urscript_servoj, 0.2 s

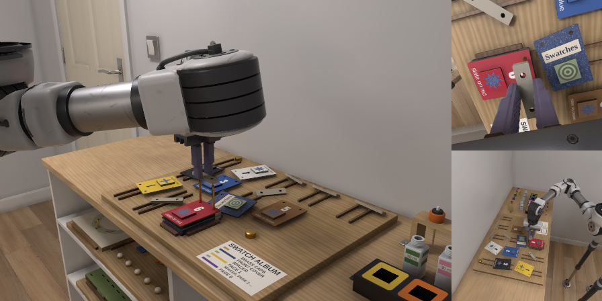R joints 64 98 -87 128 -81 87 -26, 615 1 122, -1 0 -100, 100 0 -1, 17. Torso joints 645. Base. Camera 127 -674 448, 60 73 -32, 77 -64 -2
servoj([1.1253, 1.7173, -1.5230, 2.2366, -1.4207, 1.5183, -0.4618])
rq_move(216)
set_torso([0.645])
set_base([0.000, 0.000, 0.0000])

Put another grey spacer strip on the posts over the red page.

servoj([1.1286, 1.7144, -1.5324, 2.2380, -1.4321, 1.5139, -0.4647])
rq_move(255)
set_base([0.000, 0.000, -0.0001])
